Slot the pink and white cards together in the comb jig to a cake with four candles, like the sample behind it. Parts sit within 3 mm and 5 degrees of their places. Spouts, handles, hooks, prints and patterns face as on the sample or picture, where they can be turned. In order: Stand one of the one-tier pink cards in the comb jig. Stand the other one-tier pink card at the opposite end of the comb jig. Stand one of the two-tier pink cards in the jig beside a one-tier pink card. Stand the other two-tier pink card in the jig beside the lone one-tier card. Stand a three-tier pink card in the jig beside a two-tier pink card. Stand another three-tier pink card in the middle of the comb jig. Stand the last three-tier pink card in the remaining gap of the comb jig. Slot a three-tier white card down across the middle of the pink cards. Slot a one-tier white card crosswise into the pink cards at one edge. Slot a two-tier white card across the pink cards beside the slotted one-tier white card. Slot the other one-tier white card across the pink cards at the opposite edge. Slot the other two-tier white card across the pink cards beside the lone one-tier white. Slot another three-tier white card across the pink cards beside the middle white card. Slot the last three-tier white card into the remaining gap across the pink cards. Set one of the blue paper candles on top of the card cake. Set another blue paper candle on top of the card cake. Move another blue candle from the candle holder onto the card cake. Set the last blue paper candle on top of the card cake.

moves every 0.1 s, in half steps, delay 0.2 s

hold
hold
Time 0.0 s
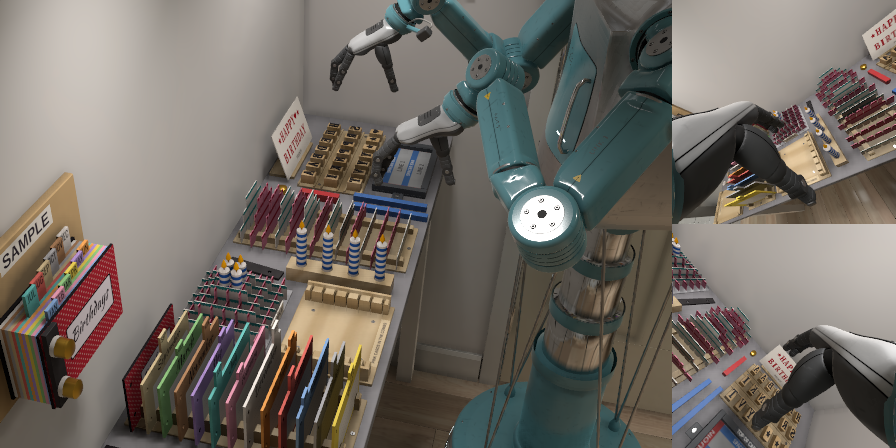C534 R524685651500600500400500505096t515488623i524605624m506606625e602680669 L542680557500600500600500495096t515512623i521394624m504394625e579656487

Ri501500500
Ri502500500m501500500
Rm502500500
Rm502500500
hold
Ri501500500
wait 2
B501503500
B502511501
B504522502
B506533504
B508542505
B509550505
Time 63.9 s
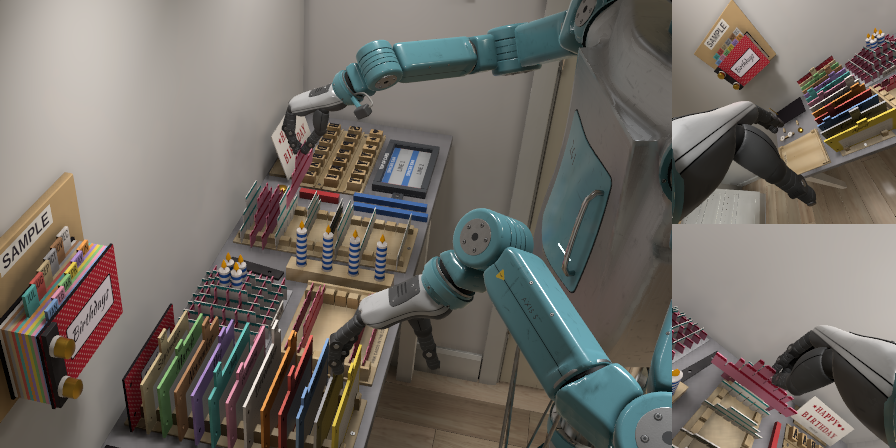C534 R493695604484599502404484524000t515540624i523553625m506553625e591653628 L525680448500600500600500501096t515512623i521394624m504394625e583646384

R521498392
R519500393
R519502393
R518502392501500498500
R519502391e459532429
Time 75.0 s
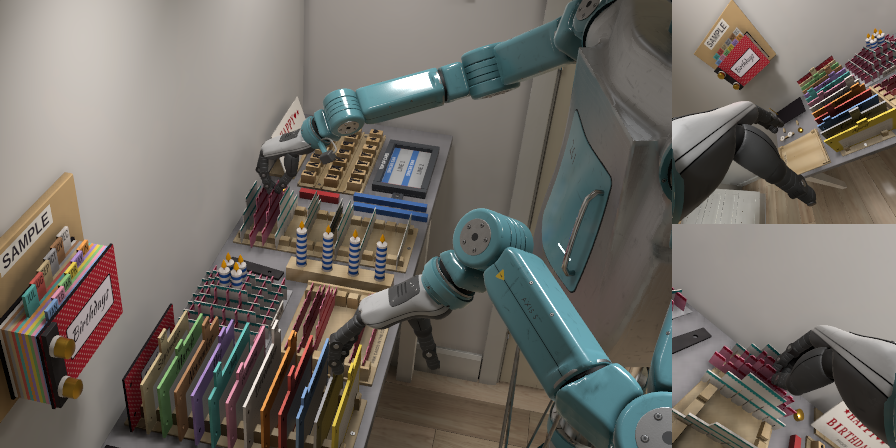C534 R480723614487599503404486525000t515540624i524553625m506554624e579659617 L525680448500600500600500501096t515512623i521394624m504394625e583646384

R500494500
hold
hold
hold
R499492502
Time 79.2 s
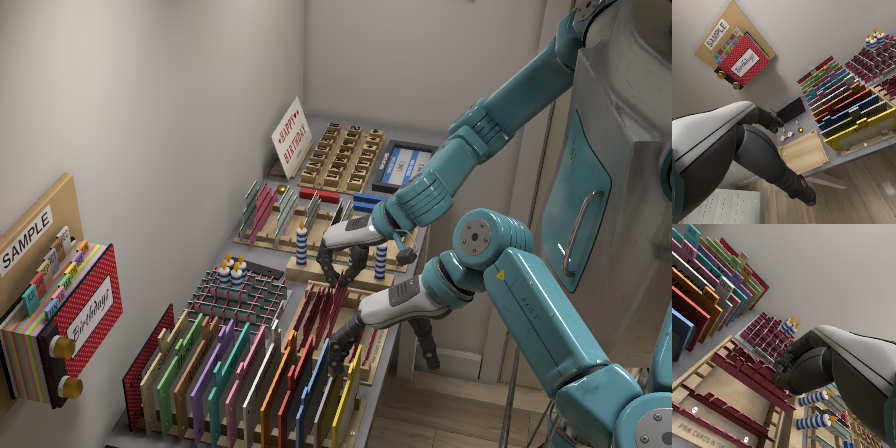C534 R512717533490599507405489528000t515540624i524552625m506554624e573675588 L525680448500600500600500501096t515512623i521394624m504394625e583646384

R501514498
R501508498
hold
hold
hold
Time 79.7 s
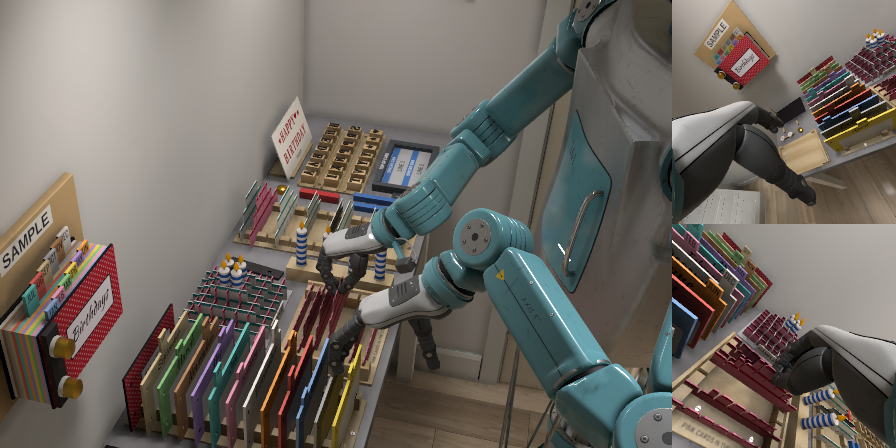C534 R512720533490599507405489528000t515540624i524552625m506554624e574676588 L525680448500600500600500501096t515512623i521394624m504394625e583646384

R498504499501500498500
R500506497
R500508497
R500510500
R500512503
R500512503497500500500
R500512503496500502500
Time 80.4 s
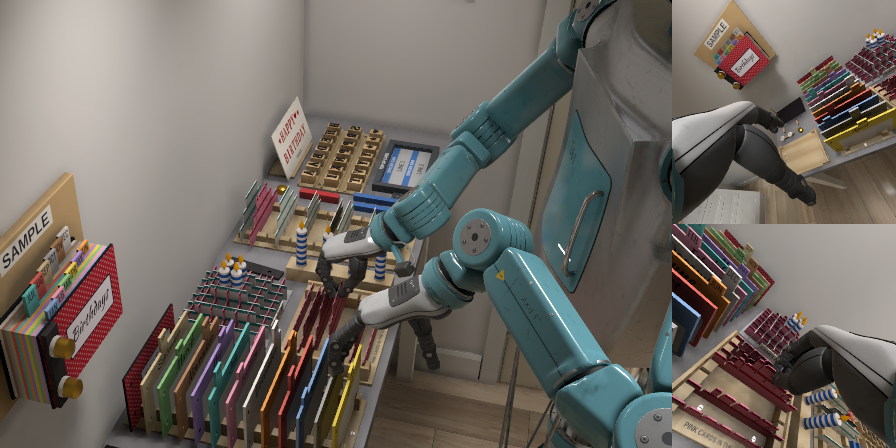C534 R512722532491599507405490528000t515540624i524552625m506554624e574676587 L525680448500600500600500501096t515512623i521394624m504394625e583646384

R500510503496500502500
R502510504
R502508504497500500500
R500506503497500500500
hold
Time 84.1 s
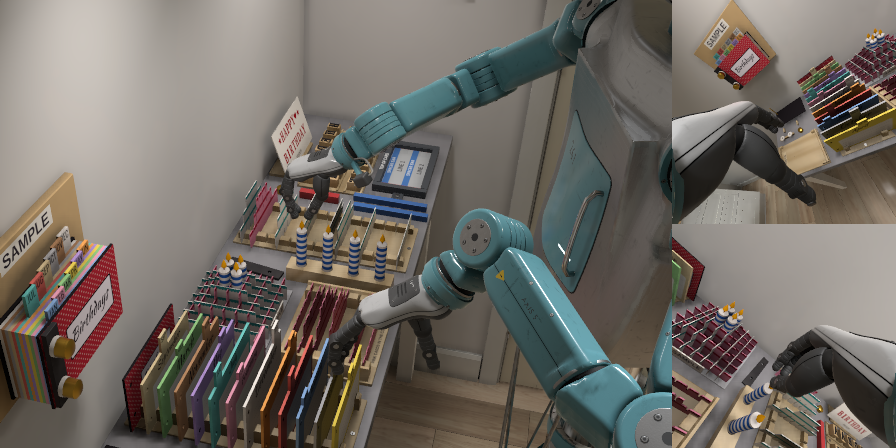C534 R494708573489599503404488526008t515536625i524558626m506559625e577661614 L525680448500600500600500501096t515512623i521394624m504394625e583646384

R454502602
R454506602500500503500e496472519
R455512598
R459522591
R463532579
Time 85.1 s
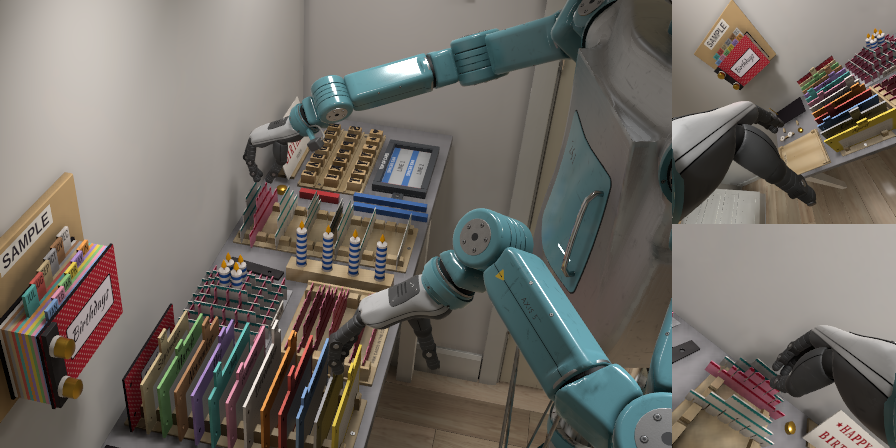C534 R474719616487599504404487525008t515536625i524558626m506559625e574654618 L525680448500600500600500501096t515512623i521394624m504394625e583646384

hold
hold
hold
R498504503
R495510504498502499500
R494516501
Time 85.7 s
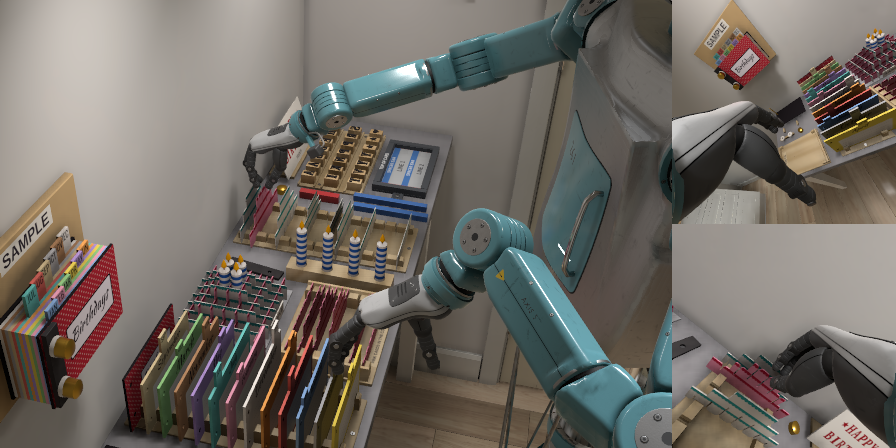C534 R474722616487599504404486525008t515536625i524558626m506559625e573655617 L525680448500600500600500501096t515512623i521394624m504394625e583646384

R497518500
R500518500
R500514500
R500508500
R500504500
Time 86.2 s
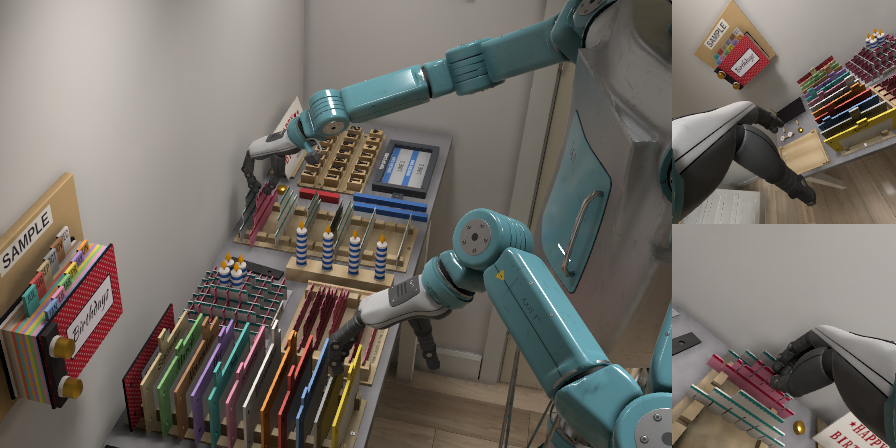C534 R474726616487599503404487526008t515536625i524558626m506559625e571656614 L525680448500600500600500501096t515512623i521394624m504394625e583646384

hold
Rt500504500i500497500m500498500
Rt500506500i500494500m500496501
Rt500506500i500494500m500496501
Rt500503500i500495500m500495500
Rt501505498i499498499m500499499
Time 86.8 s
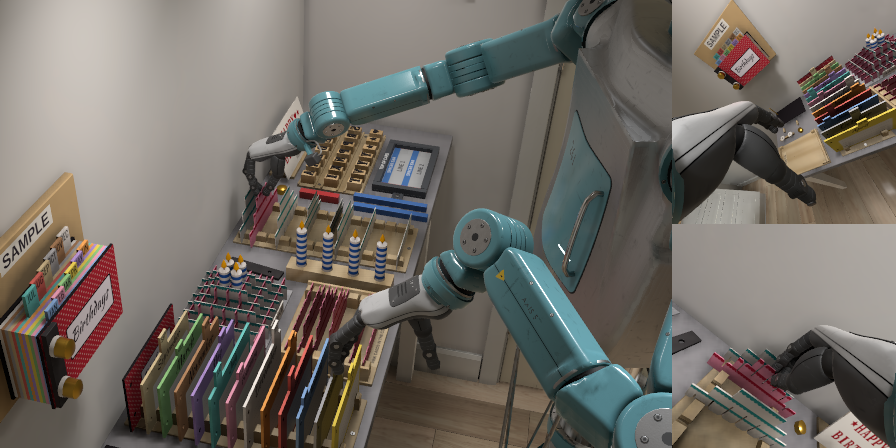C534 R474726616487599503404487526001t515539625i524554626m506555626e571657614 L525680448500600500600500501096t515512623i521394624m504394625e583646384

Rt501509497i499496498m500498498
Rt501512495i498495497m500497497
Ri499497498
Rt501512496i499498498m500498499
Ri500498498
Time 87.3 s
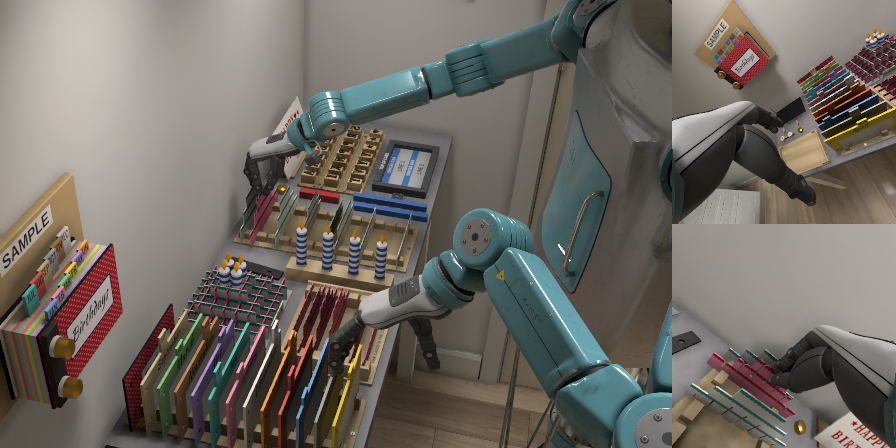C534 R474726616487599503404487526000t515540625i523551626m506553624e571657614 L525680448500600500600500501096t515512623i521394624m504394625e583646384

R500498500i500498498
R500492500
R500482500
R500472500
R500470500
R499476502
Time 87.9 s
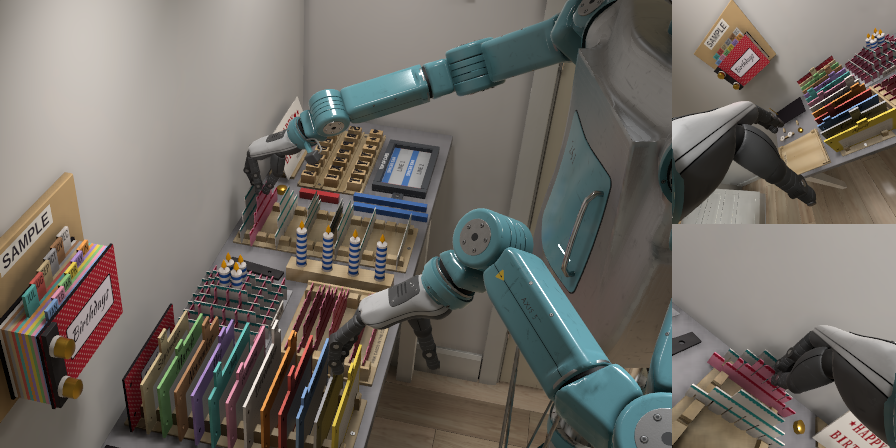C534 R474725616488599503404487526000t515540625i524551626m507553625e572656614 L525680448500600500600500501096t515512623i521394624m504394625e583646384

R500486500
hold
R500500500
hold
hold
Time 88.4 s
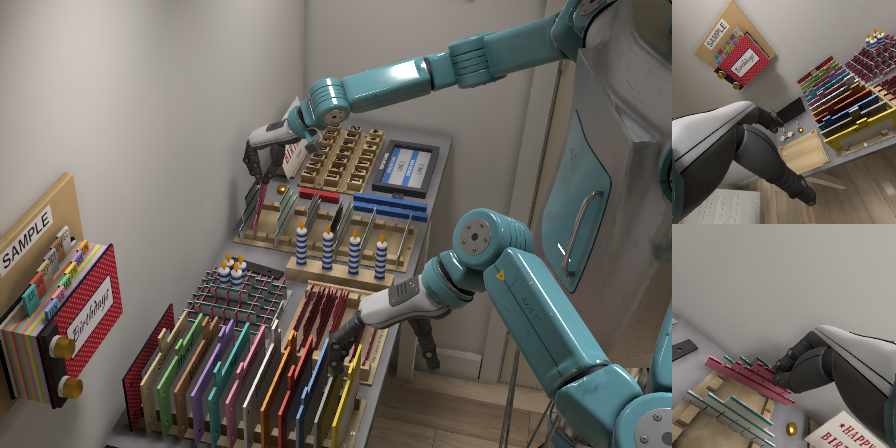C534 R474720616487599503404487526000t514540625i523550626m507554625e573654617 L525680448500600500600500501096t515512623i521394624m504394625e583646384

R500490500500502500500
R500478500500504500500
R501460498500508497500
R502444497501512496500
R504424491502516494500e497470518
R510412483500518493500
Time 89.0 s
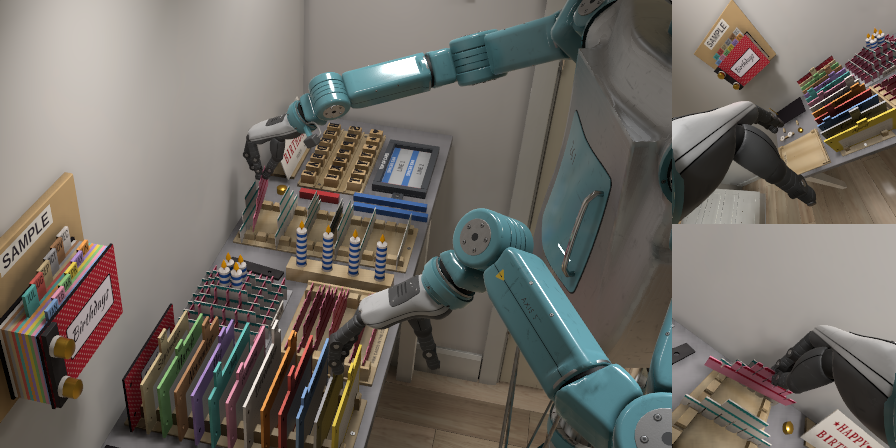C534 R474715616488599503405488529000t514540625i523550626m507554625e573653618 L525680448500600500600500501096t515512623i521394624m504394625e583646384

R521412461499514494500
R530422440501508496500
R541450421
R546478408501502498500
R549496400
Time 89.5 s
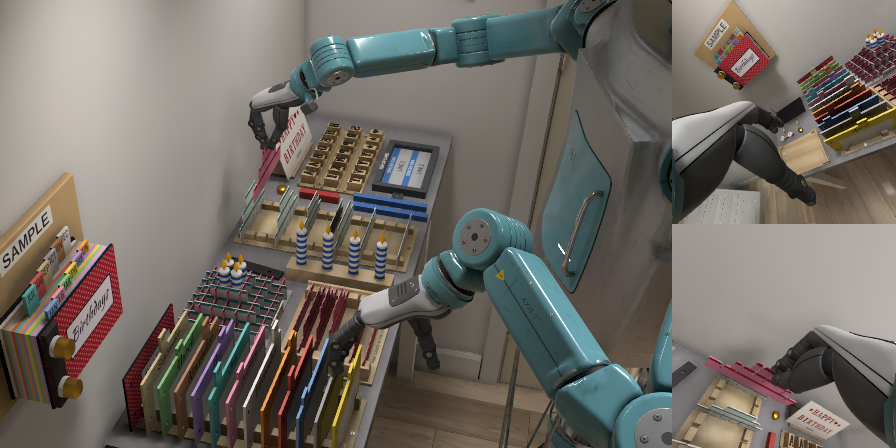C534 R478694608493600505409492540000t514540625i523550626m507554625e573647622 L525680448500600500600500501096t515512623i521394624m504394625e583646384

R549500400501500498500
R549502400e487520476
R549500400501500498500e482520470
R550500398
R550502398501500498500
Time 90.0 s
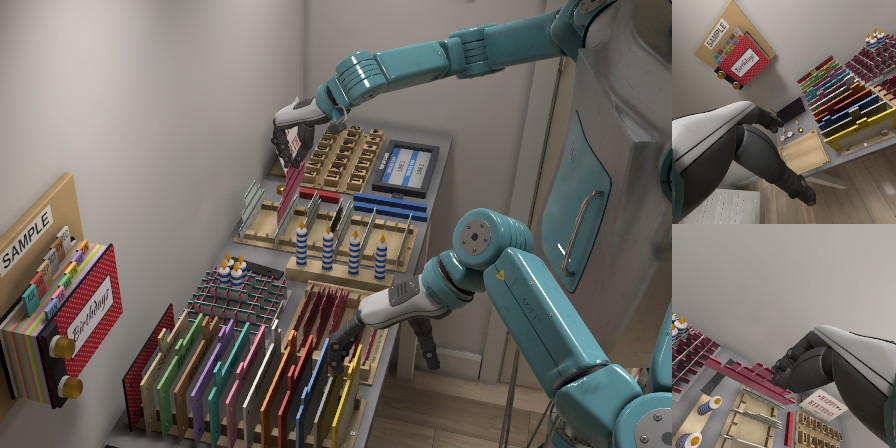C534 R491691583494600507409491541000t514540625i523550626m507554625e572651618 L525680448500600500600500501096t515512623i521394624m504394625e583646384

R551502401
R551500401
R549500400503500500500e472526433
R549504400e473526427
R546520405e483530427
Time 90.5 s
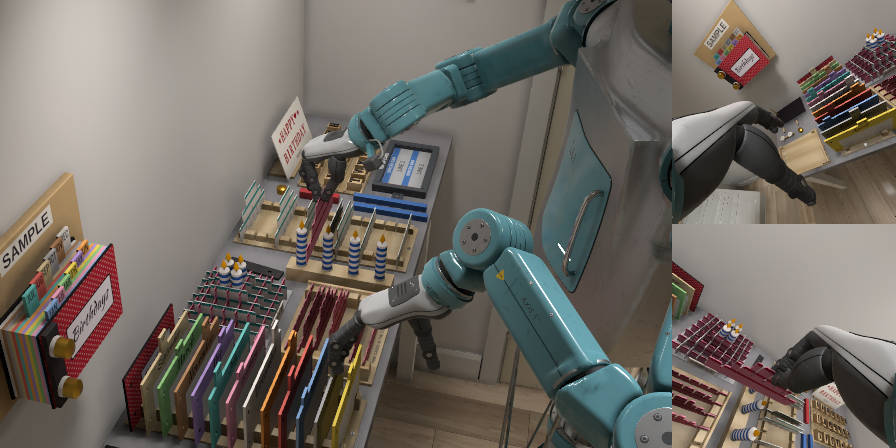C534 R505691556494600507409492541000t514540625i523550626m507554625e566659605 L525680448500600500600500501096t515512623i521394624m504394625e583646384

R543542415e494534432
R531566439e509532453
R518580464
R509576484
R503564495
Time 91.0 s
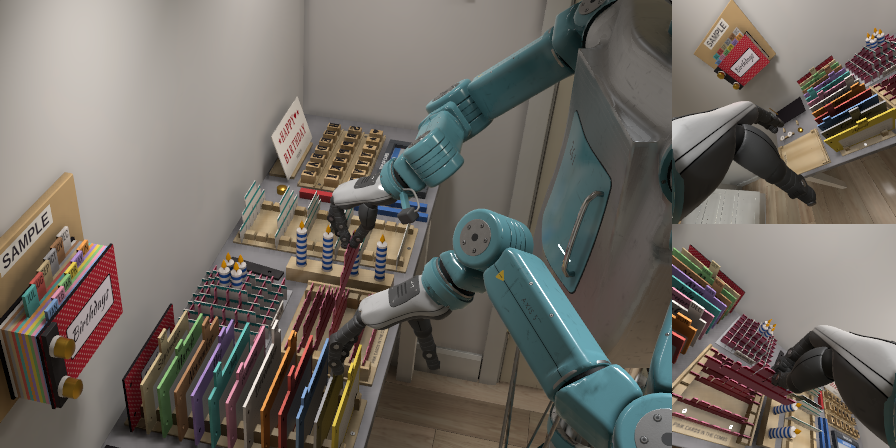C534 R516699534494599509409491541000t514540625i523550626m507554625e563667588 L525680448500600500600500501096t515512623i521394624m504394625e583646384

R500546500t503511496i500499498
R500528500
R500512500
Ri498495498
hold
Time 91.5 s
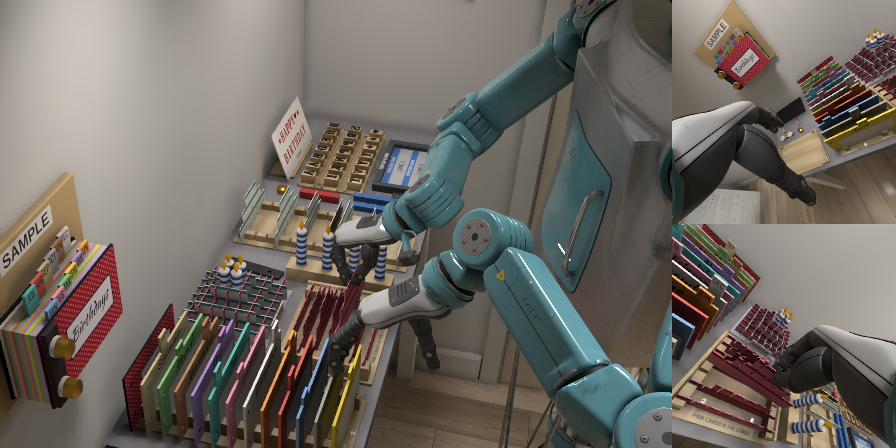C534 R517714532494599509409491541000t515541624i524553626m507554625e568672586 L525680448500600500600500501096t515512623i521394624m504394625e583646384

hold
R500502500503498500500
R500504500504494498500
R500504500504492498500
R500502500506492499500
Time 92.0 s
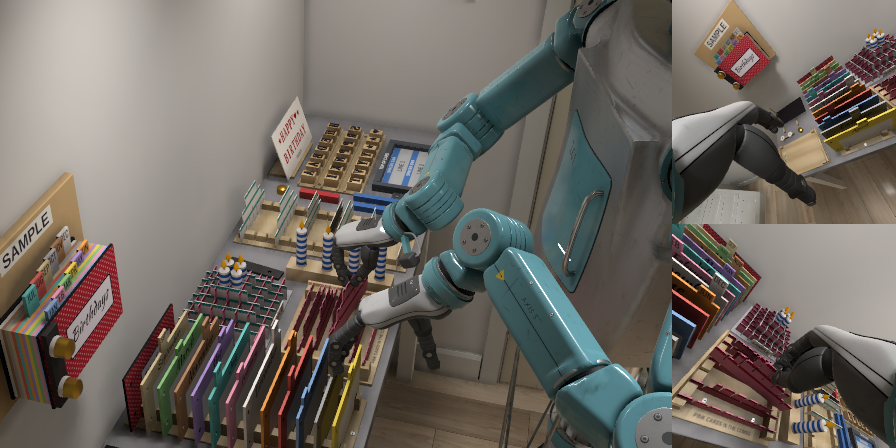C534 R517715531494599509409491541000t516542624i524554626m507554625e568672586 L525680448500600500600500501096t515512623i521394624m504394625e583646384

R500504500506492499500
R501504498506492499500t501509497
R501504498506492499500
R501504498506492499500
R500504500504492498500
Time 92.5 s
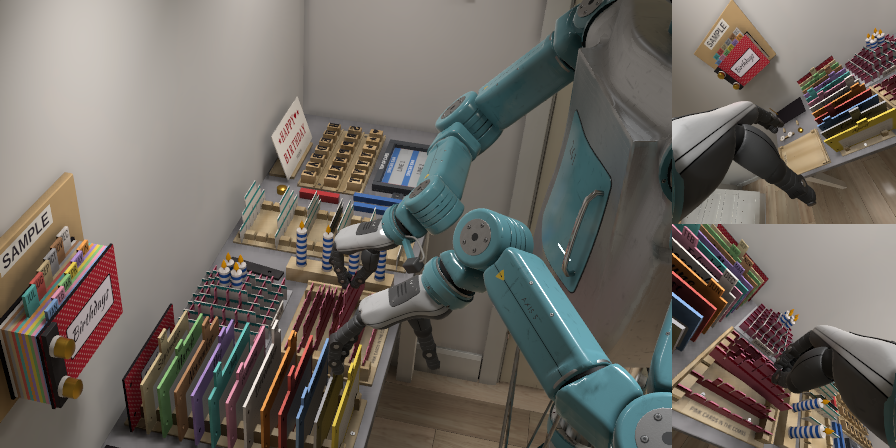C534 R517716532495599514406490533000t516542624i524553626m507554625e567671586 L525680448500600500600500501096t515512623i521394624m504394625e583646384

R500506500504492498500
R500510500503494500500
R500514500
R500516500
R501514498e498498499
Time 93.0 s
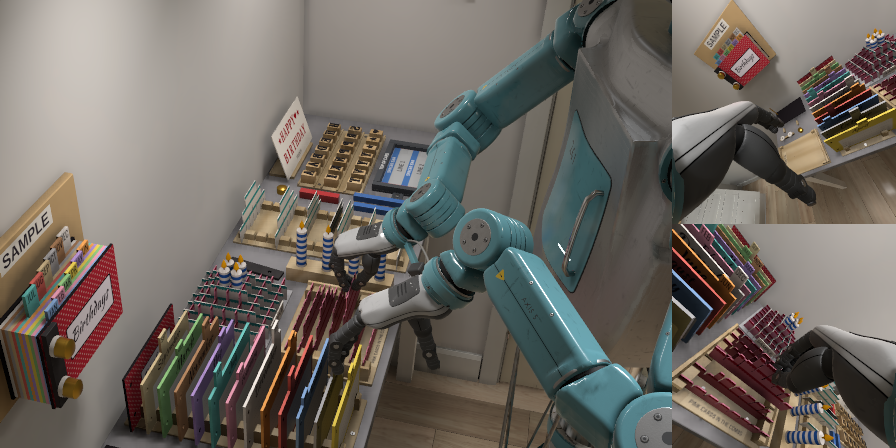C534 R517717531495598517404490526000t515542624i524553626m507554625e567671587 L525680448500600500600500501096t515512623i521394624m504394625e583646384

R501510498
hold
hold
hold
hold
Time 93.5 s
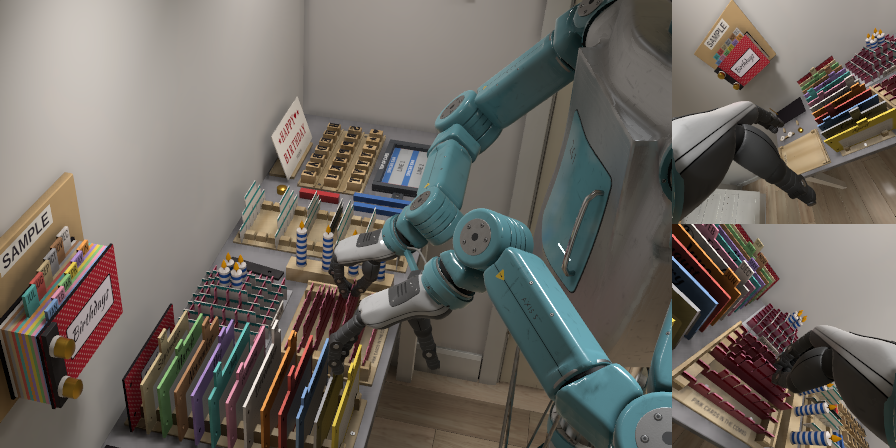C534 R517720531495598517404490526000t515542624i524553626m507554625e567671586 L525680448500600500600500501096t515512623i521394624m504394625e583646384

hold
R498502499497500500500
R500504497
R501506498
R500508500498500499500t500509497m499496498
R500510500
R500512503497500500500
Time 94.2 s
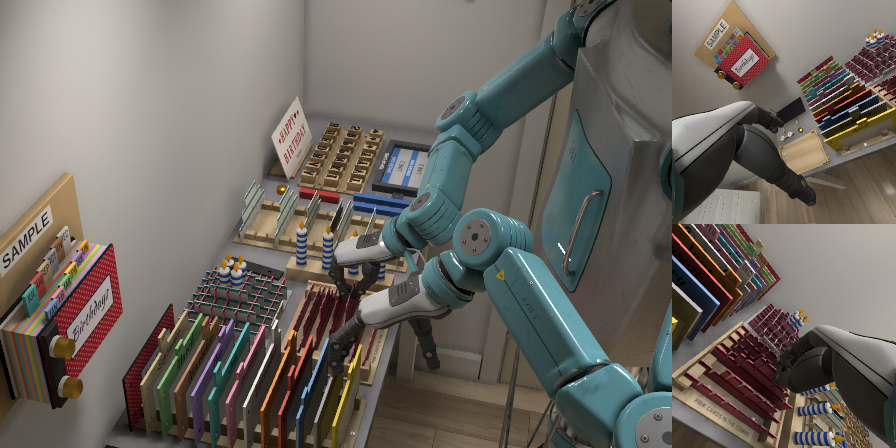C534 R517721531494599516404490526000t515542624i524553626m507554625e567671586 L525680448500600500600500501096t515512623i521394624m504394625e583646384

R500512503496500502500
R501510506
R500510503497500500500
R500510503496500502500
R500508503
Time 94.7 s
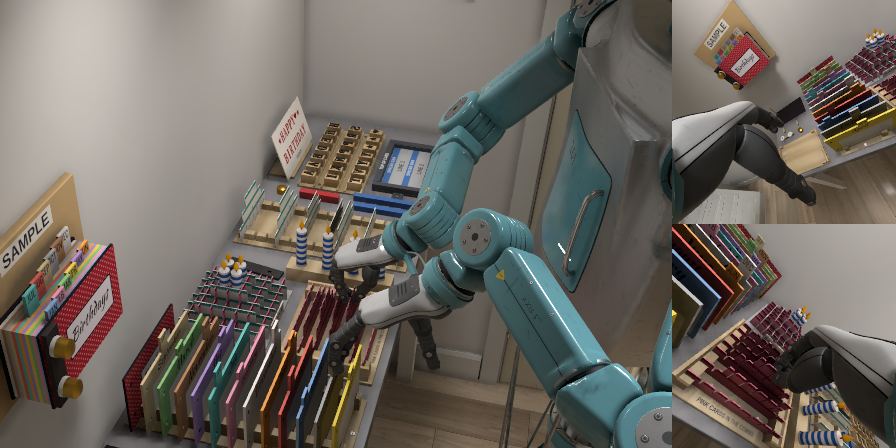C534 R517724532494599513404491526000t515541624i524553626m506554625e569672588 L525680448500600500600500501096t515512623i521394624m504394625e583646384

hold
R502500501498500499500
hold
R500500500
Rt501507498i499496498m500498499
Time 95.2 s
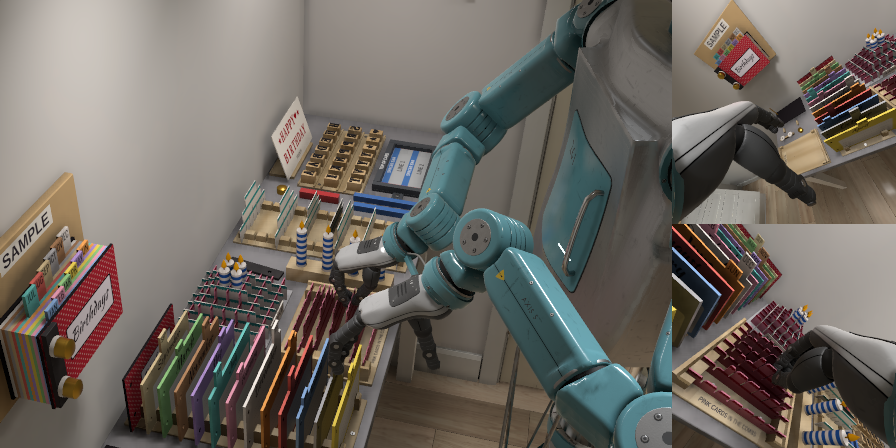C534 R517725532493599511404491527000t515541624i524553626m506554625e570672589 L525680448500600500600500501096t515512623i521394624m504394625e583646384

Rt500502500i500499500m500499500
Rt500499500i500501500m500501500
Rt500499500i500501500m500501500
Rt500498500i500502500m500502500
Rt500498500i500503500m500503500
Rt500497500
Ri500503500m500501500
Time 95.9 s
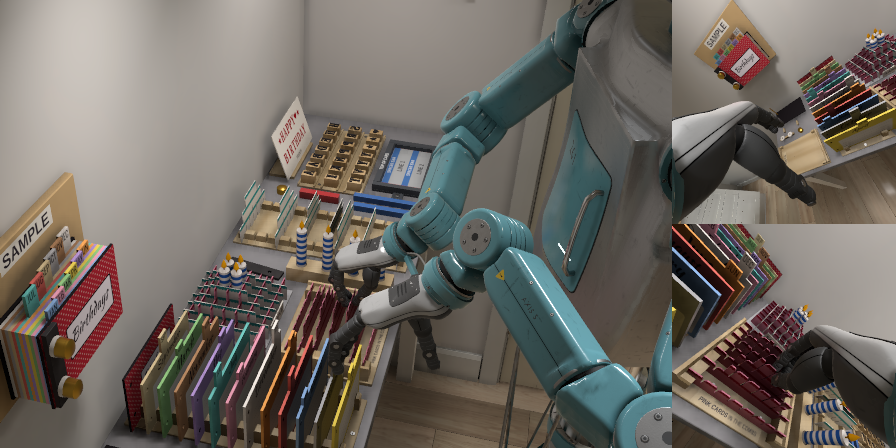C534 R517725532494599511404491527001t515539625i524555626m506556625e570672589 L525680448500600500600500501096t515512623i521394624m504394625e583646384

Rt500498500
Ri500501500
hold
hold
R503498500
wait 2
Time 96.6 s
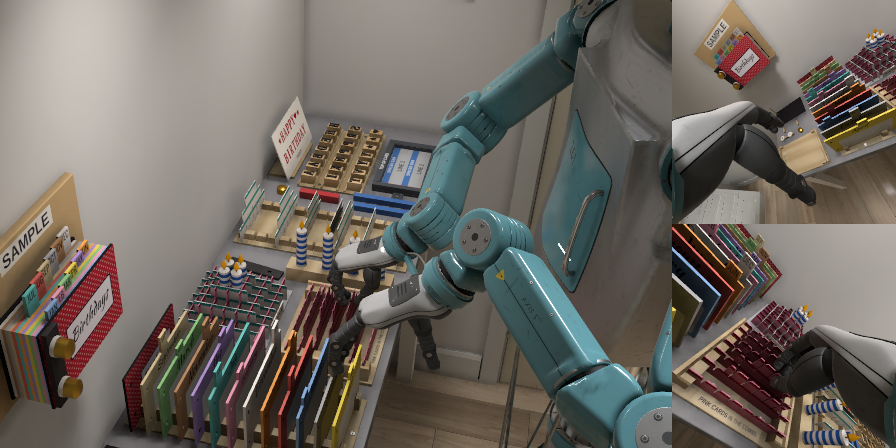C534 R517725532494599511404491527007t514536625i524559626m506558625e570672589 L525680448500600500600500501096t515512623i521394624m504394625e583646384

hold
R500492500
R500480500
R499464502
R497452508
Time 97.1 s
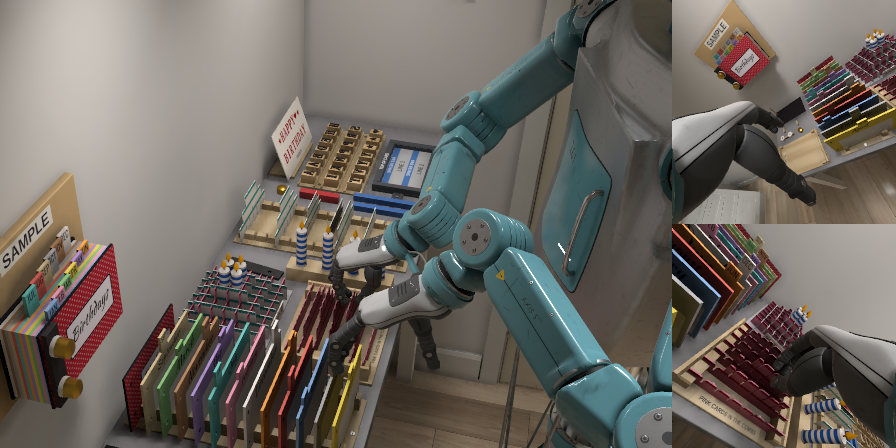C534 R518724532494599511404491527007t514536625i524559626m506558625e570672589 L525680448500600500600500501096t515512623i521394624m504394625e583646384

R493440524499500502500e487478528
R490438545e491470547
R483452572498498503500e506466568
R478474590e521464581
R474490602496500502500e530462585
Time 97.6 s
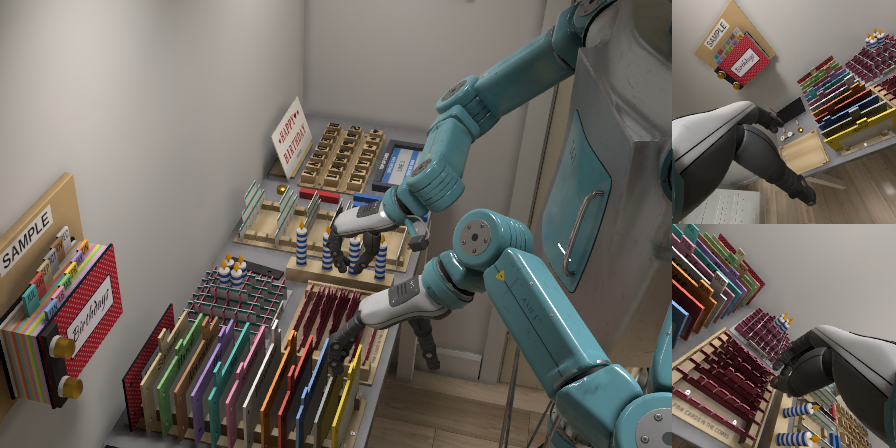C534 R516710538492599510404490526007t514536625i524559626m506558625e568668595 L525680448500600500600500501096t515512623i521394624m504394625e583646384

R476496603e535460582
R476500603498498503500e538456574
R474500602498498503500
R476500603
R476500603496500502500
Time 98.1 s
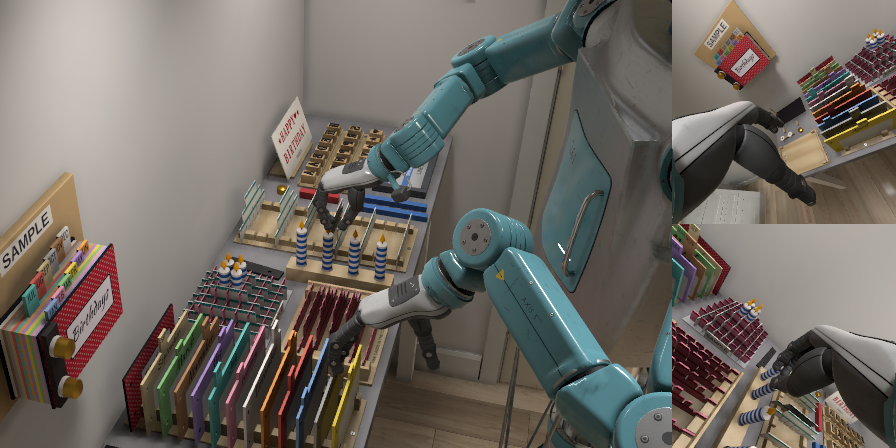C534 R510708565490599508404488525007t514536625i524559626m506558625e575657616 L525680448500600500600500501096t515512623i521394624m504394625e583646384

R474502602
R476504603498498503500
R476508603498498503500
R475516600e521466525
R479528588499500502500
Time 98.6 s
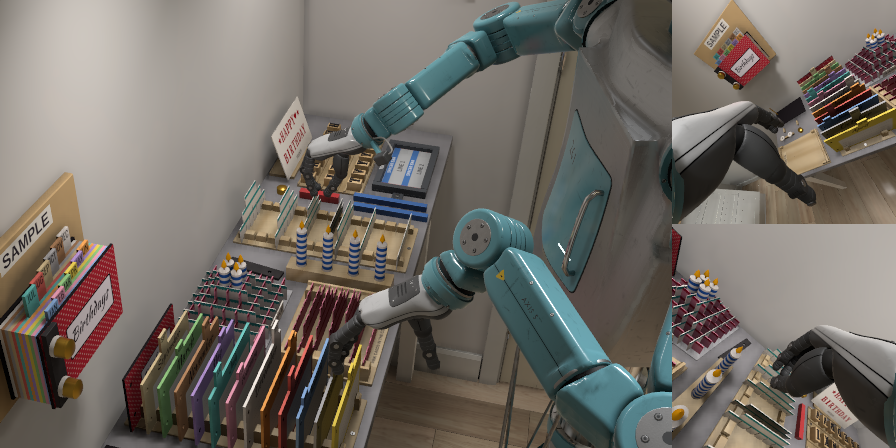C534 R503709592488599505404487525007t514536625i524559626m506558625e585646629 L525680448500600500600500501096t515512623i521394624m504394625e583646384

R482538573499500502500
R488546548
R494548523
R499538509
R499524502
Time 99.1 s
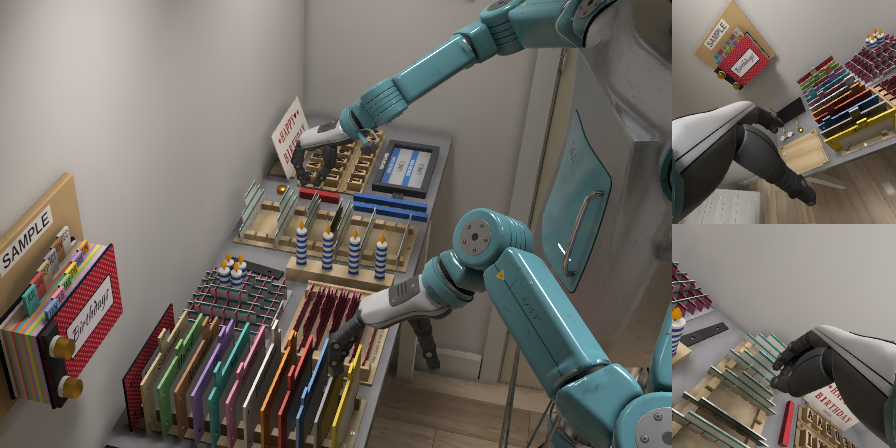C534 R498718611487599504404487525007t514536625i524559626m506558625e588643632 L525680448500600500600500501096t515512623i521394624m504394625e583646384

R500512500
hold
hold
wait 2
R504504498
R508510496
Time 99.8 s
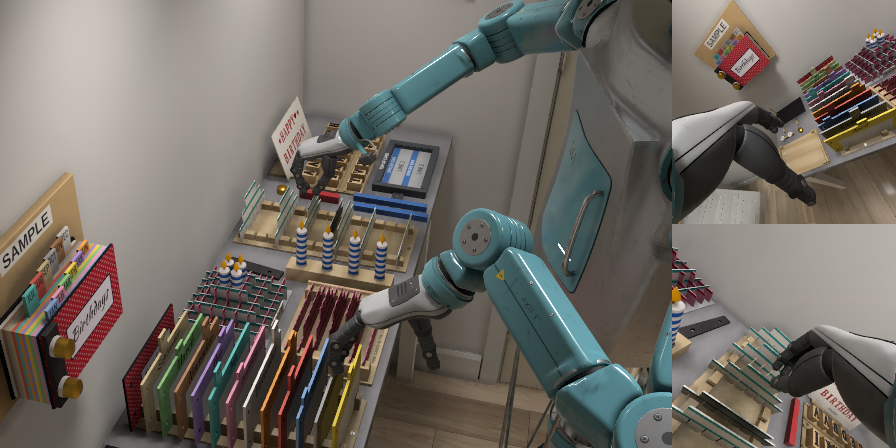C534 R498722611487599504404486525007t514536625i524559626m506558625e588646631 L525680448500600500600500501096t515512623i521394624m504394625e583646384

R510516497
R506520499
R503520500
R500516500
hold
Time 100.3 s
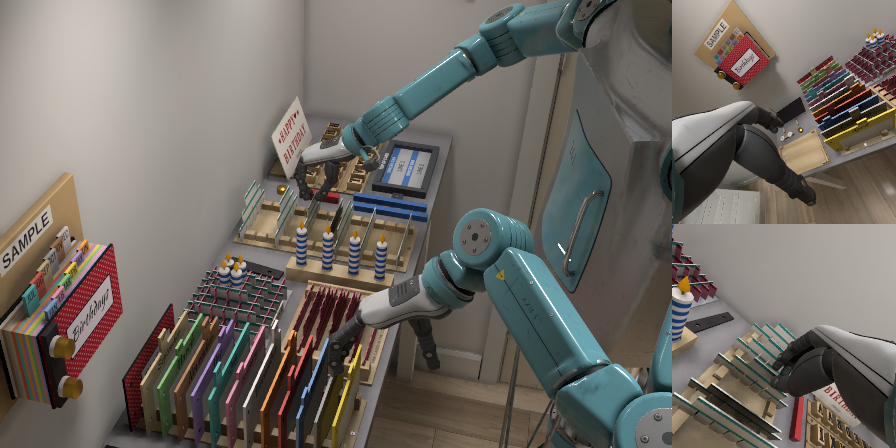C534 R500726611487599504404486525007t514536625i524559626m506558625e589647630 L525680448500600500600500501096t515512623i521394624m504394625e583646384

R500502500
hold
Rt501506500i500494500m500495500
hold
Rt500506500i500493500m500495500
Rt500502499i500498499m500499499
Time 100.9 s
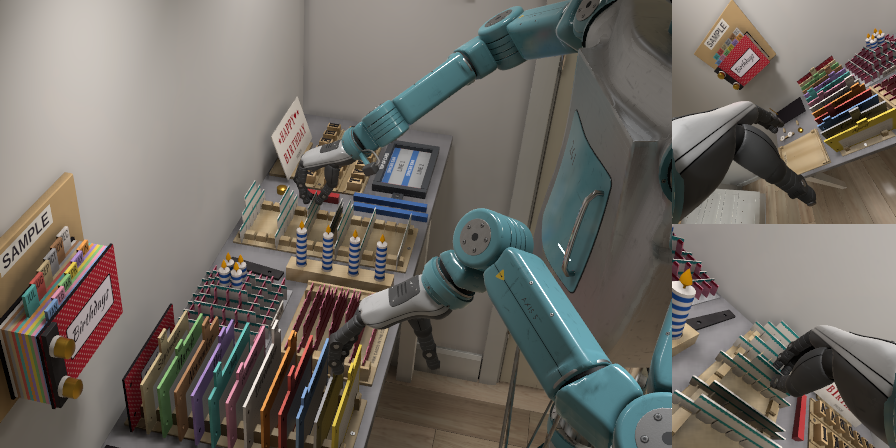C534 R500727611487599504404486525005t515537625i524557626m506557625e588648629 L525680448500600500600500501096t515512623i521394624m504394625e583646384

Rt501506497i499497498m500498498
Rt501510496i498495497m500497498
Rt501512496i499497498
Ri500498498
Ri500498498
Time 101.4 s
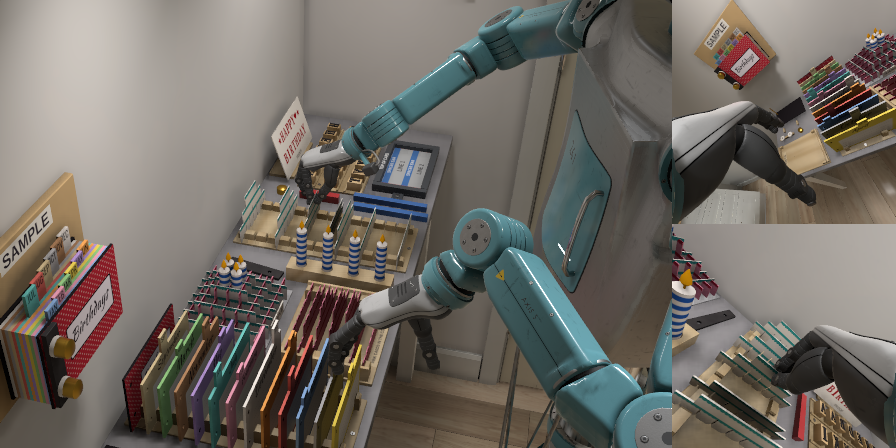C534 R500727611487599504404486525000t515540624i524551626m507553624e588648629 L525680448500600500600500501096t515512623i521394624m504394625e583646384

Ri499498498
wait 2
R500494500
R500486500
R500476500
R500470500
R500474500
R500484500
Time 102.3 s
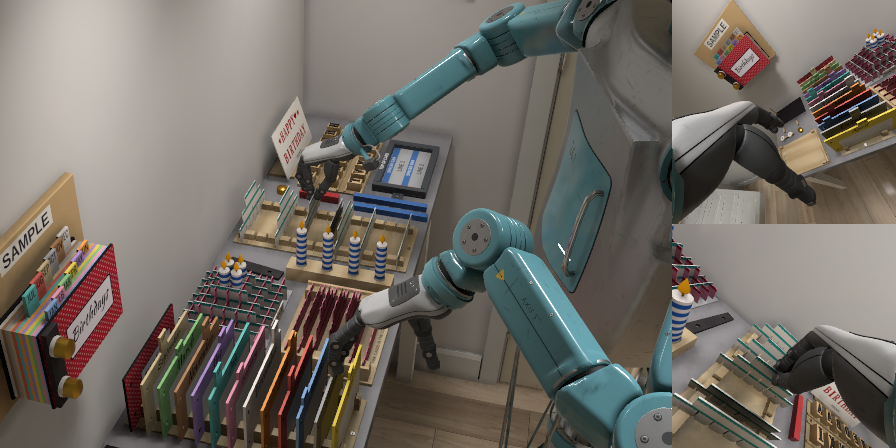C534 R500724611487599504404486525000t514540624i523551626m507553625e589647630 L525680448500600500600500501096t515512623i521394624m504394625e583646384

R499492502t503511496i500499498m499496498
hold
hold
hold
Rt501509497i499494498
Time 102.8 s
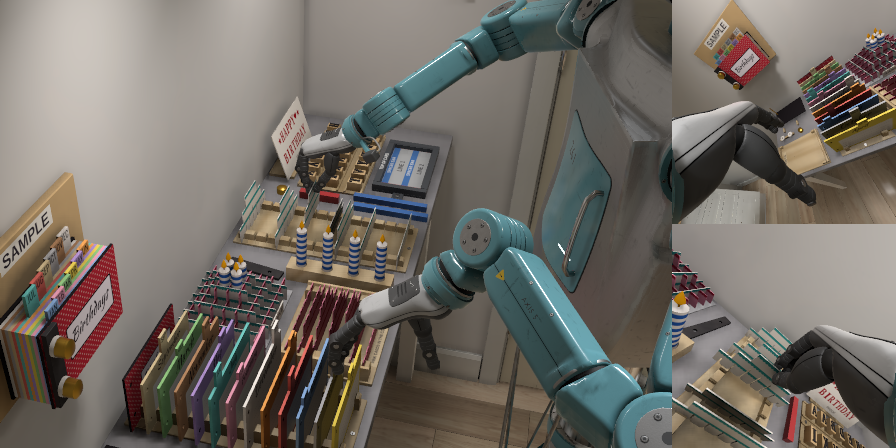C534 R500721611487599504404486525000t515541624i524553625m506554625e589645632 L525680448500600500600500501096t515512623i521394624m504394625e583646384

R501496498
R501488498500496500500
R500474500500490500500
R500462500500482500500
R500446497500476500500
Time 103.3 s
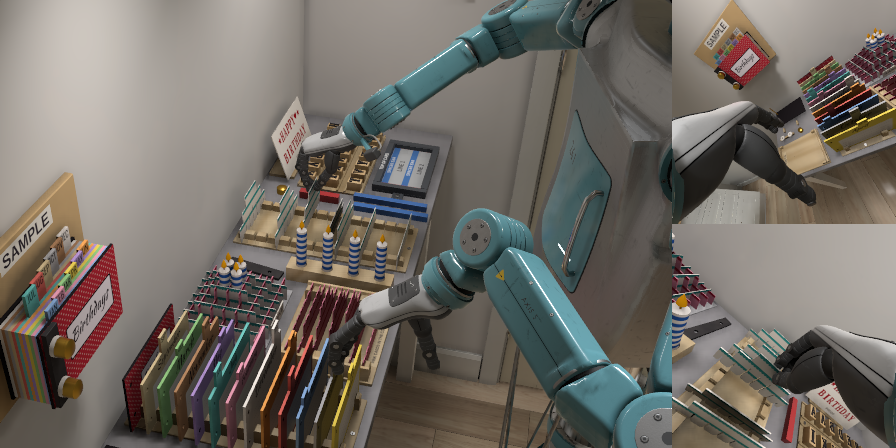C534 R500719611487599504404486523000t515541624i524553625m506554625e590644632 L525680448500600500600500501096t515512623i521394624m504394625e583646384

R502434494502470501500
R502424484502466501500
R504420473502464501500
R506428457502462501500
R507446439503460500500
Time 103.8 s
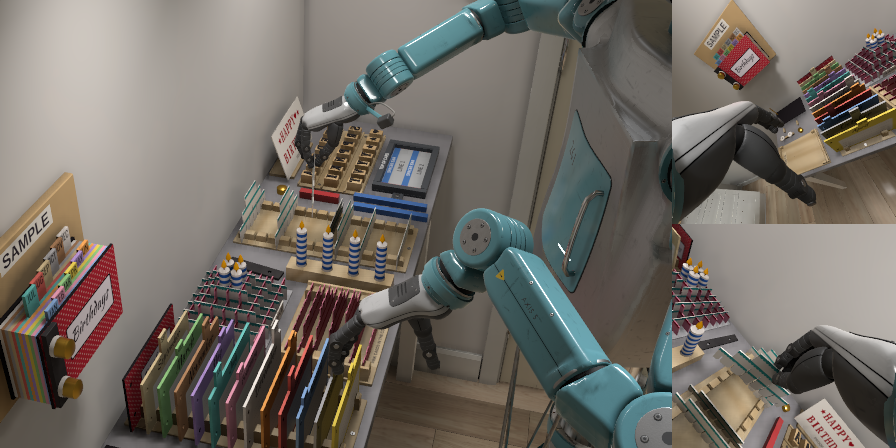C534 R500702608485599501401485498000t515541624i524553625m506554625e592634637 L525680448500600500600500501096t515512623i521394624m504394625e583646384

R507466424501460498500
R509484415501460498500e477498494
R511496412502462501500
R511500412502462501500
R511502412503462500500
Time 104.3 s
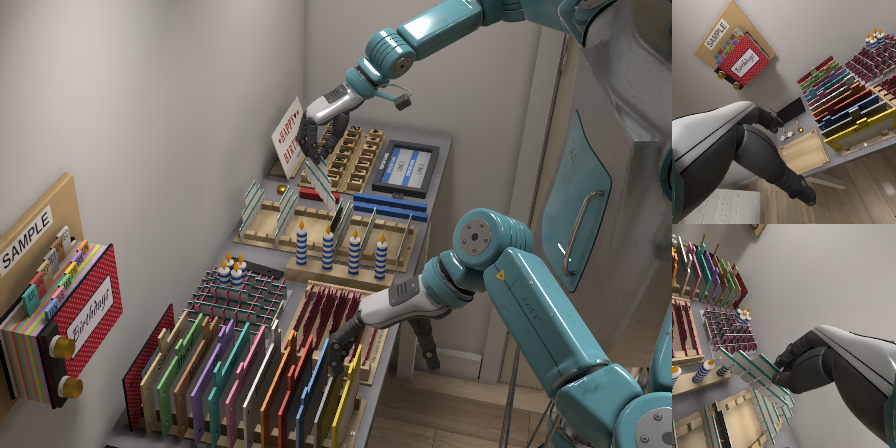C534 R502692590485599498408486463000t515541624i524553625m506554625e591629637 L525680448500600500600500501096t515512623i521394624m504394625e583646384

R510500414502460501500
R509500411502460501500
R511500412502462501500
R511498412503462500500
R510498414503462500500
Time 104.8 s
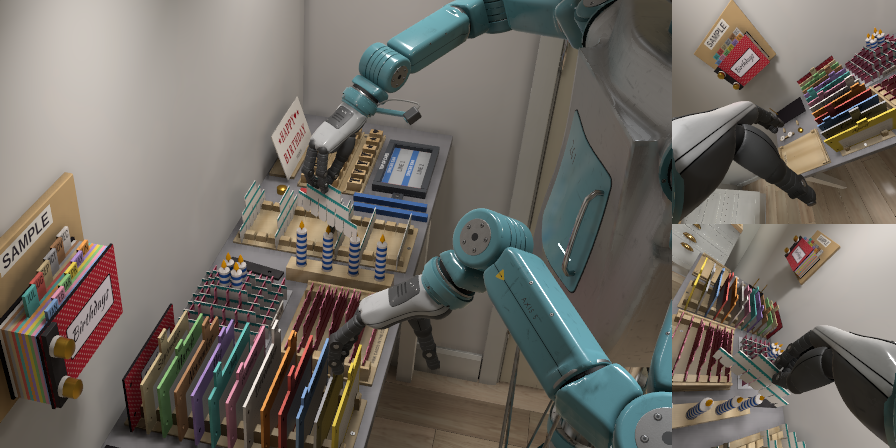C534 R505692567486599495427486433000t515541624i524553625m506554625e582633633 L525680448500600500600500501096t515512623i521394624m504394625e583646384

R508500413502462501500
R509504411500462500500
R510512417500462500500e450514457
R508524427502464501500
R507534446502468501500
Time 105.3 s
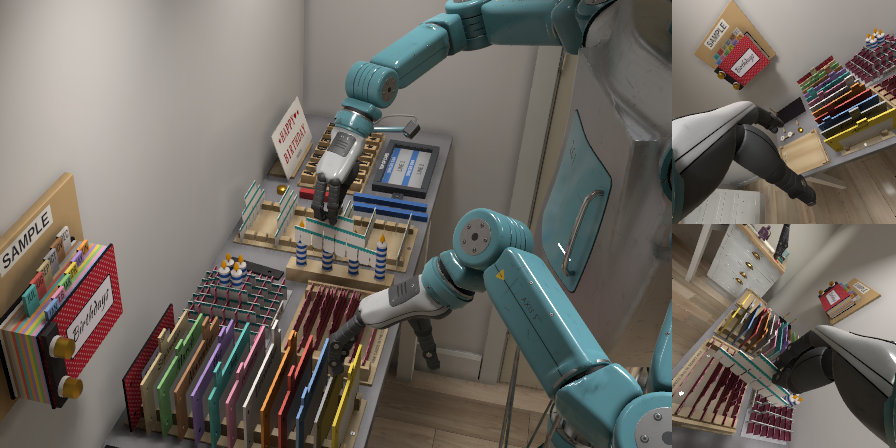C534 R507692546487599493452487413000t515541624i524553625m506554625e570638624 L525680448500600500600500501096t515512623i521394624m504394625e583646384

R504542466502474501500
R503540485500484500500
R501532496
R500520500
R500508500500500500500
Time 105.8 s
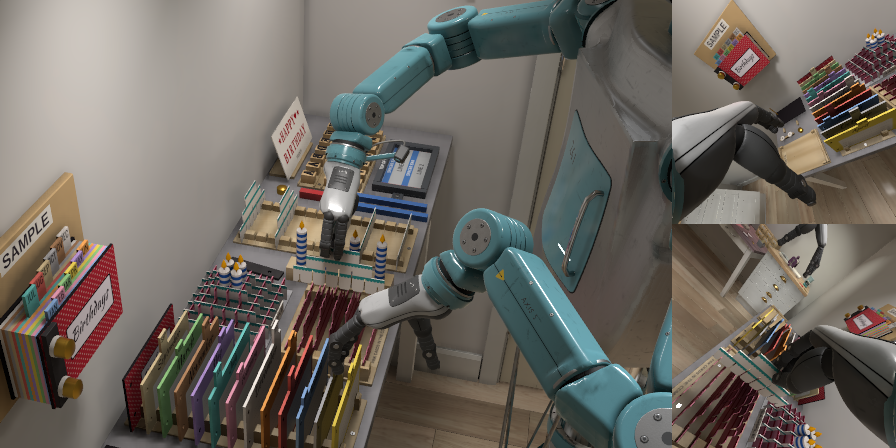C534 R509702533489599491476488404000t515541624i524553625m506554625e562643615 L525680448500600500600500501096t515512623i521394624m504394625e583646384

hold
hold
R500504500503502500500
R500510500503504500500
R500512500502504501500
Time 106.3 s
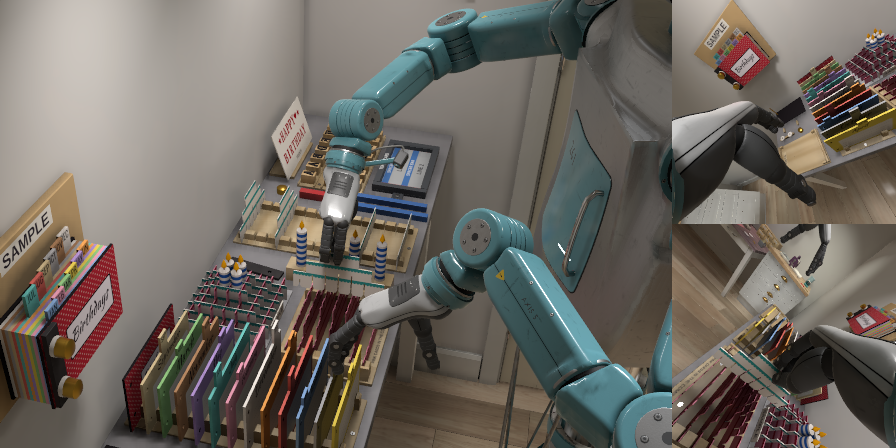C534 R509704533489599491476488404000t515541624i524553625m506554625e562644614 L525680448500600500600500501096t515512623i521394624m504394625e583646384

R502512501
R502508501
hold
hold
Rt502509497
